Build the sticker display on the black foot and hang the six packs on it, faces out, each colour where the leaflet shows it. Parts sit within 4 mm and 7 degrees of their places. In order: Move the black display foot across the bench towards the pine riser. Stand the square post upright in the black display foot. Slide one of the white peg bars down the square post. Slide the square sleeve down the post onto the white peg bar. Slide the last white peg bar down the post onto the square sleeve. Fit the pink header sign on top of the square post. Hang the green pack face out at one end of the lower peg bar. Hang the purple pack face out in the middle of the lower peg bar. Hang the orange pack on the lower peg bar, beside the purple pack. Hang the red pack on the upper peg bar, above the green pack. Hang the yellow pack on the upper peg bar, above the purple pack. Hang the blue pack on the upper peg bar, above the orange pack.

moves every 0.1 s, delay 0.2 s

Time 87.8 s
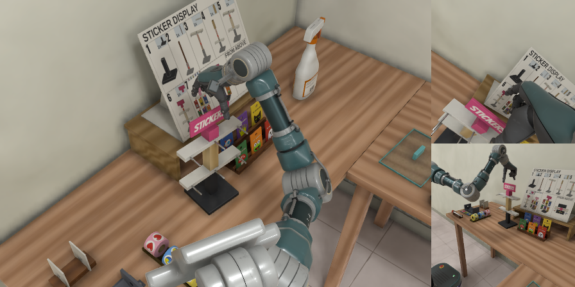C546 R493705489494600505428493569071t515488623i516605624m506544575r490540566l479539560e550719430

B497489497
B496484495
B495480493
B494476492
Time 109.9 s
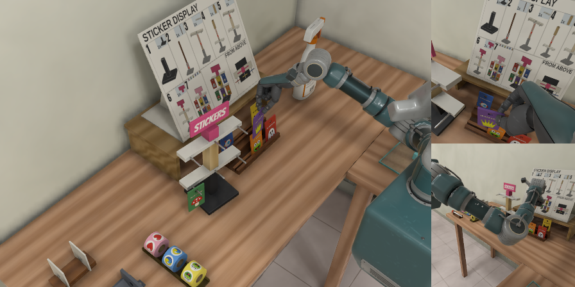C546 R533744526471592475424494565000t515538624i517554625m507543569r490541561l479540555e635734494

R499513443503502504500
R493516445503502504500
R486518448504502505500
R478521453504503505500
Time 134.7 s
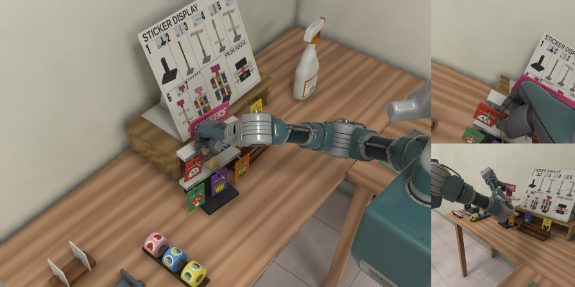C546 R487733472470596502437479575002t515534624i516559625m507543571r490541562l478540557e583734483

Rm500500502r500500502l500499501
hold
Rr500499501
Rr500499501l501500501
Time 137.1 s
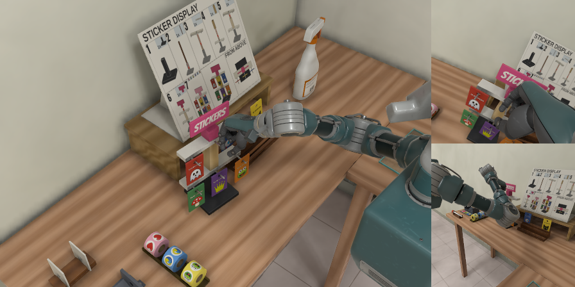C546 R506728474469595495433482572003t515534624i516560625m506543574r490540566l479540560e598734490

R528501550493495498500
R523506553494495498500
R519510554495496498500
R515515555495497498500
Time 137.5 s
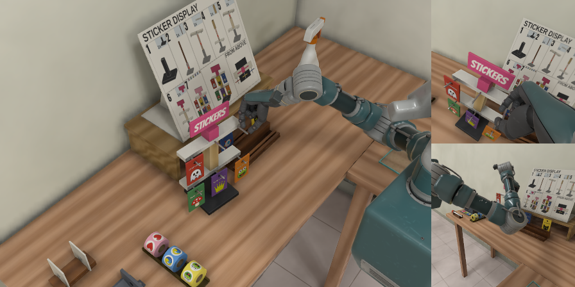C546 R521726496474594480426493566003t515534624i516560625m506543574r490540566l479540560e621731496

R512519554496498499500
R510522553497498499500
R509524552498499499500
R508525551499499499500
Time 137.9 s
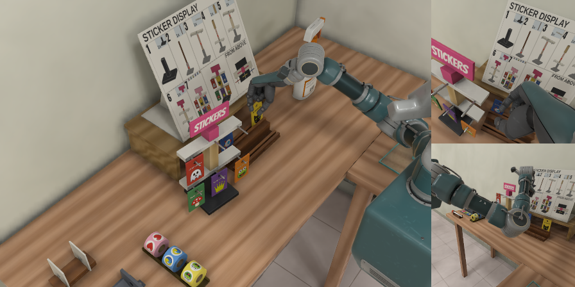C546 R526733519477593472422499563003t515534624i516560625m506543574r490540566l479540560e626730497

R507527550500500499500
R506528550501501499500
R507529549
R508530548502502499500
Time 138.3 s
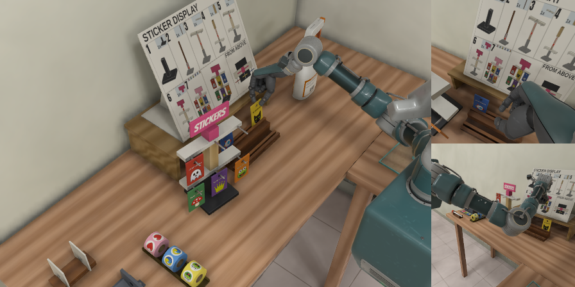C546 R529742538479593470421502562003t515534624i516560625m506543574r490540566l479540560e624729497

R508529546502503499500
R507524537503503499500
R505517527
R502509513
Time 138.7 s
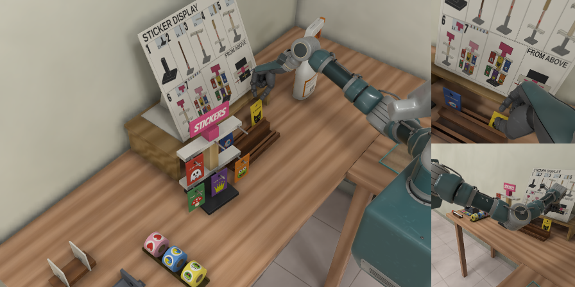C546 R532756561479593471423502564003t515534624i516560625m506543574r490540566l479540560e614725499

hold
R500499498
R500499498501501500500
R500499498
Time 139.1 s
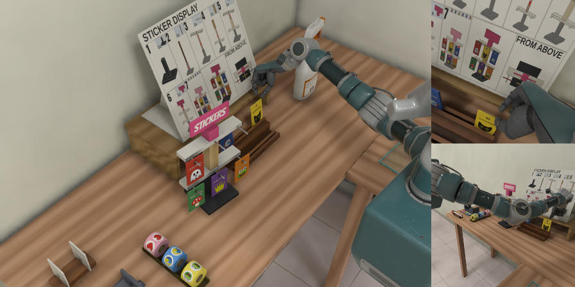C546 R533760567479594473424502565003t515534624i516560625m506543574r490540566l479540560e611724499

hold
R500500497
R501506497
R502513497
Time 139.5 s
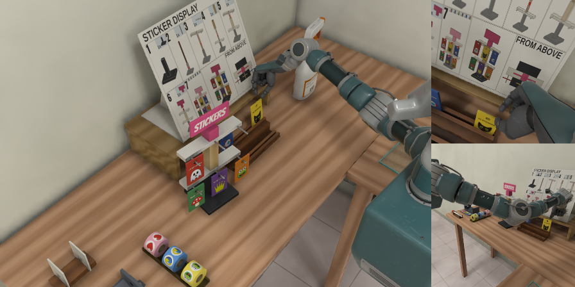C546 R533759567479594473424501565003t515534624i516560625m506543574r490540566l479540560e612724499

R502516496
R502514496
R501507497500500500500
hold
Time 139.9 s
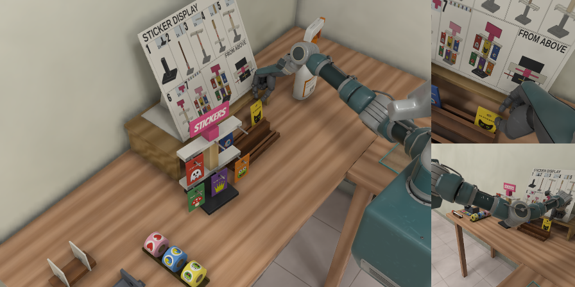C546 R533764566479594473424501565003t515534624i516560625m506543574r490540566l479540560e612726498

hold
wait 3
R501498498
hold
hold
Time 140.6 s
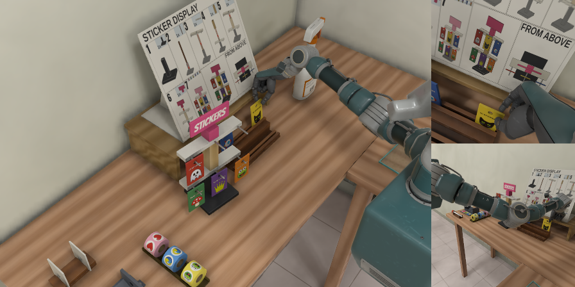C546 R534766566479594473424501565003t515534624i516560625m506543574r490540566l479540560e612727498

R500499497
hold
Rt500503500i500496500
hold
Ri500496500
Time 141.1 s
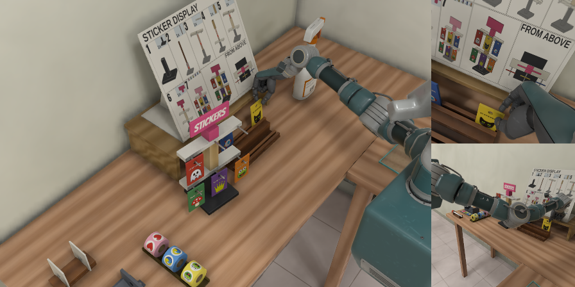C546 R534766566479594473424501565003t515534624i516560625m506543574r490540566l479540560e612727498

Rt500503500i501495500
Rt500503500
Ri501495500
Rt499500500i500498499
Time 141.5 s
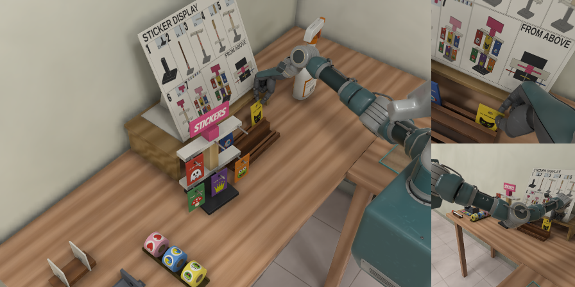C546 R534766566479594473424501565000t515537624i516555626m506543574r490540566l479540560e612727498

R500499498t500503499i500496498m500500498r500500498l500500498
R499492499m500500497r500500497
R498479500t501506499i501495499m500500497l500500497
R497470497500500500500m500500497r500500497
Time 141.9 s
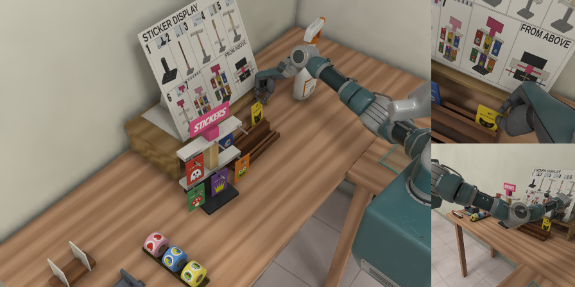C546 R534766566479594473424501565000t515537624i516553625m506543574r490540566l479540559e612727498

R498470489m500500497r500501498l500500498
R500474475499499502500r500501498
R503476460498498503500
R504476448498498504500e536514494
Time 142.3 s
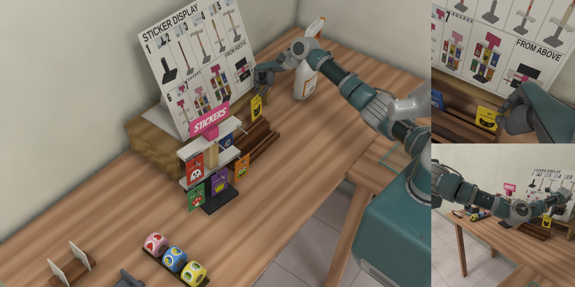C546 R533755564479594473424501565000t515538625i517553626m506543569r490541562l478540556e615726499

R504477443499499504500
R503478441499499504500
R503480441500500504500
R502481441500500505500
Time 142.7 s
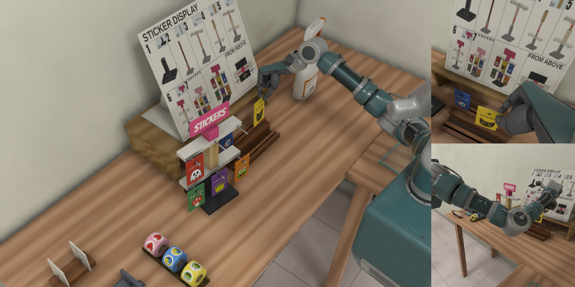C546 R535746544474592472423498564000t515538625i517553626m506543569r490541561l478540555e631731496

R501483441501501505500
R500484441502502504500
R497485439503502503500
R492486440504503503500
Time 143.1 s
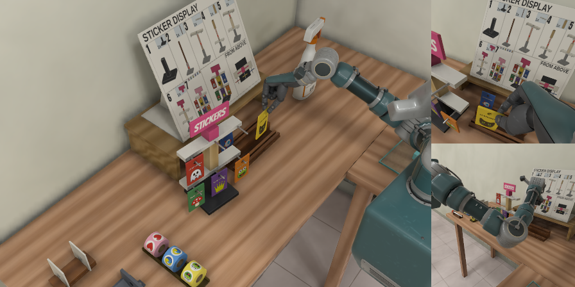C546 R536739521468591474424492565000t515538625i517553626m506543569r490541561l478540555e641734492

R486489440505503504500
R478492443506504503500
R470494447507505503500
R463496454508505503500
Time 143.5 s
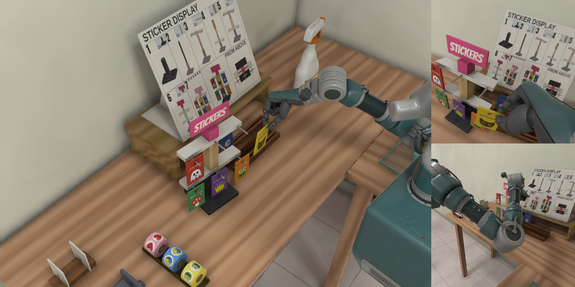C546 R532734497462591481428484568000t515538625i517553626m506543569r490541561l478540555e637739490

R458498462509505503500
R462500475508505502500
R470502490505503502500
R482503500502502501500
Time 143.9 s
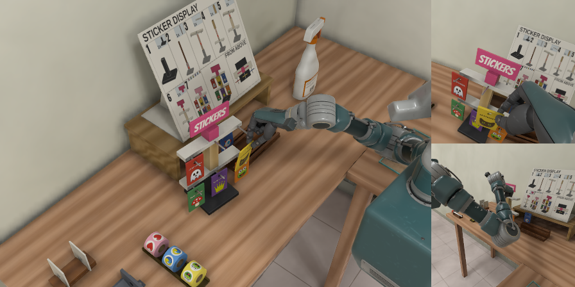C546 R519733482458590493433475570000t515538625i517553626m506543569r490541561l478540555e621744488

hold
R498499499
R500499498501500500500
hold
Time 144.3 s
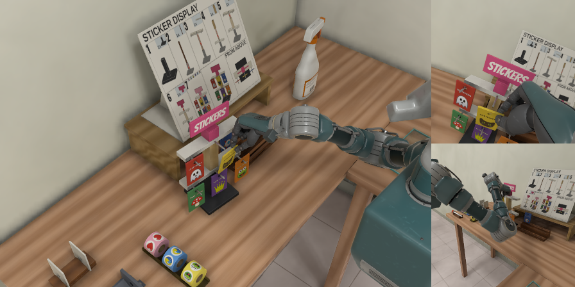C546 R510734480456590498436471571000t515538625i517553626m506543569r490541561l478540555e612746485

hold
R498500500500502502500
R496500502500504503500
R494501505500505503500
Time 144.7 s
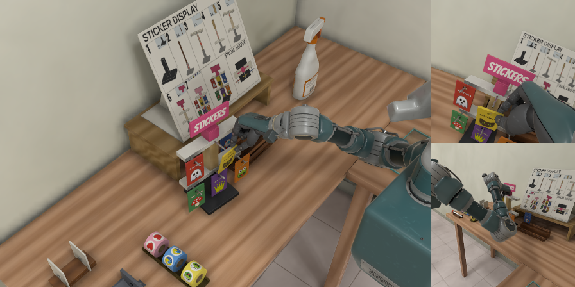C546 R510733480456590499436470571000t515538625i517553626m506543569r490541561l478540555e612746485

R492500507500504502500
R491500508
R490499509500501501500
R490499509
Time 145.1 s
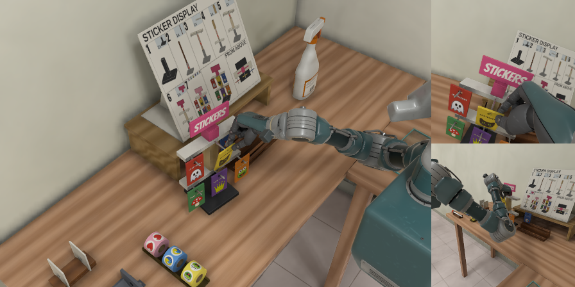C546 R508734482453588501442468575000t515538625i517553626m506543569r490541561l478540555e611747484

R492499508
R495499504
hold
hold
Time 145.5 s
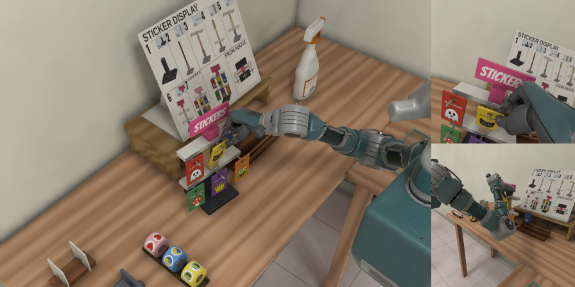C546 R504734487453588501442468575000t515538625i517553626m506543569r490541561l478540555e608746484

hold
R500501498501500501500t501502499i500498499
R500502498502500501500t500501500i500499500
Rt500499500i500501500
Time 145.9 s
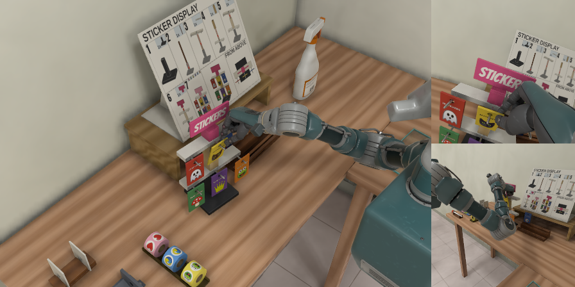C546 R503734487453588501442468575000t515538625i517553626m506543569r490541561l478540555e608746484

Rt500498500i500502500
Rt500497500
Rt500498500i499505500
R501497499t500496499i498513500m500500502r500500502l500500502
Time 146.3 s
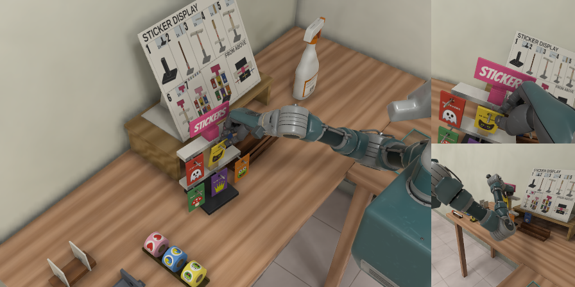C546 R503734487452588503443466575000t515535625i517553626m506543569r490541561l478540555e609746484

R502494499i498514500m500500504
R503493499t500498500i500506499m500500504e502495505
Rt500501500i500500499r500500502l500500502
R501498499m500500502
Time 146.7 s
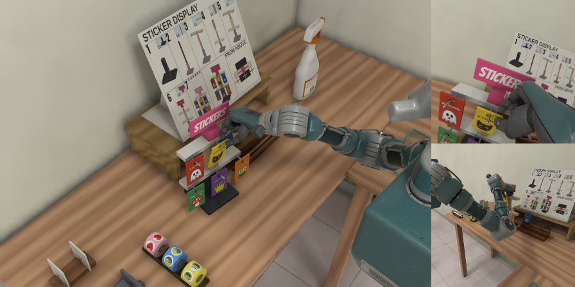C546 R504733487452588503443466575005t515532624i515561626m506543570r490541563l478540557e609746484

Rr500500502
Rl501500501
Rr500499501
Rr500499501
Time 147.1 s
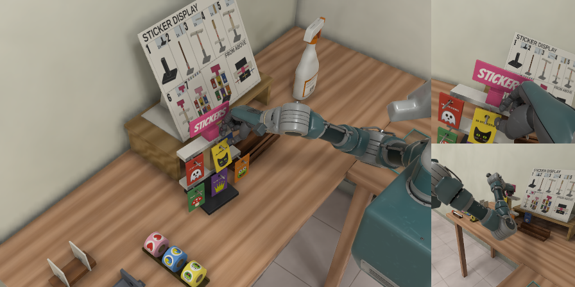C546 R504732487452588503443466575004t515533624i516561625m506543574r490541565l478540559e609745485

hold
hold
R500500499
hold
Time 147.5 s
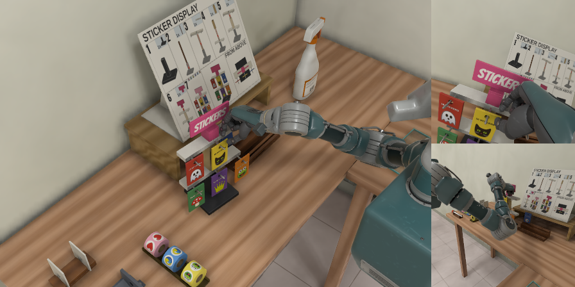C546 R504732487452588503443466575004t515533624i515561625m506543574r490540566l479539559e609745485

hold
hold
hold
hold
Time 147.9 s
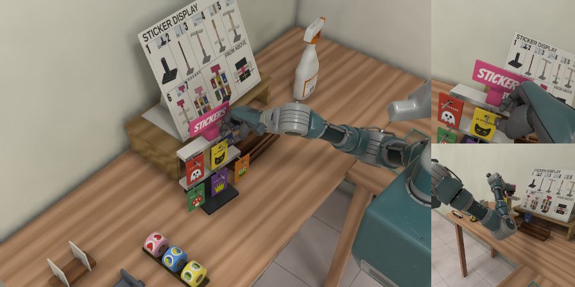C546 R504732487452588503443466575004t515533624i515561625m506543574r490540566l479539559e609745485

hold
R505499499502500502500
R511498499504500504500
R521498490504500503500
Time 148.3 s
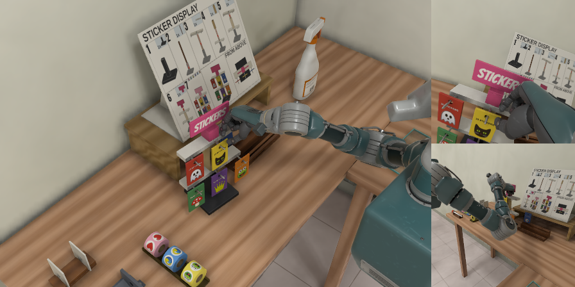C546 R504732487452587503443466575004t515533624i515561625m506543574r490540566l479539559e609745485

R527498482
R526496485500500499500
R522494498498499498500
R523492516496498496500
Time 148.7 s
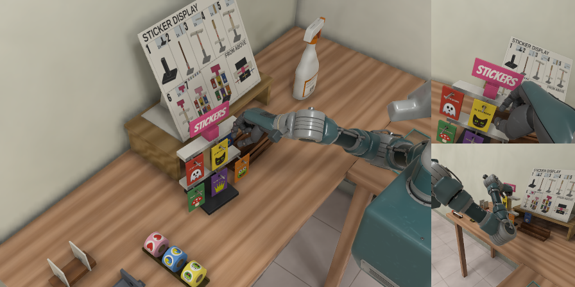C546 R513731484449586506444461573004t515533624i515561625m506543574r490540566l479539559e616747485

R525492530494498494500
R523496538494497494500e530478515
R516504540494497494500
R505514542495497494500
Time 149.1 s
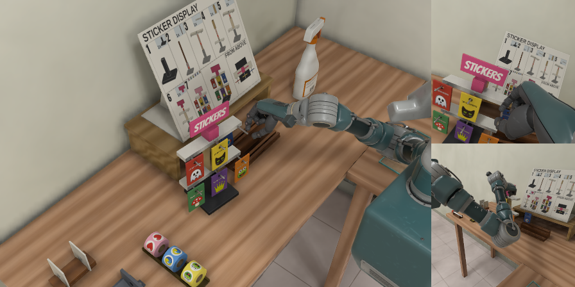C546 R523729492454589500440469574004t515533624i515561625m506543574r490540566l479539559e625743488

R495521543495497494500
R486527543494496494500
R481531542494496494500
R478533539494496494500
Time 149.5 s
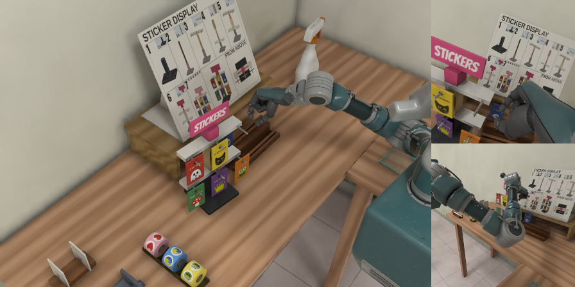C546 R524735509462592491435480573004t515533624i515561625m506543574r490540566l479539559e631738492

R476534537495495494500
R473534535495495494500
R473533532495495494500
R477527525496496495500
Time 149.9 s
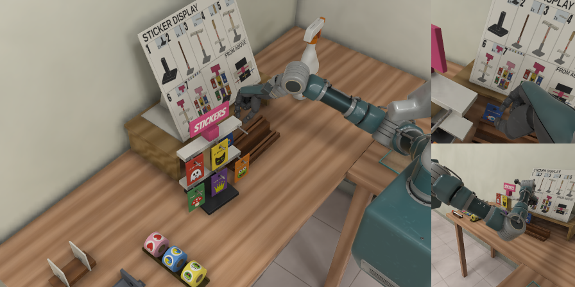C546 R515749526471594480428493569004t515533624i515561625m506543574r490540566l479539559e622736493

R483520517498497497500
R491510508
R497503501
hold
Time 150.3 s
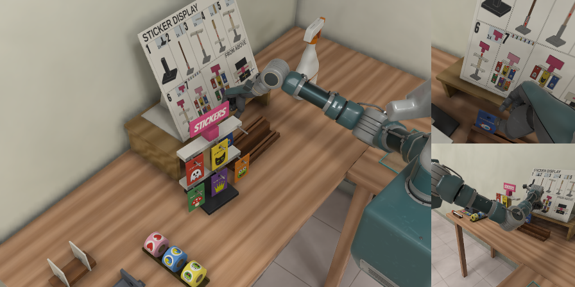C546 R506760535479594473424501565004t515533624i515561625m506543574r490540566l479539559e607733493

hold
R500507498500500499500
R501514497
R502517496
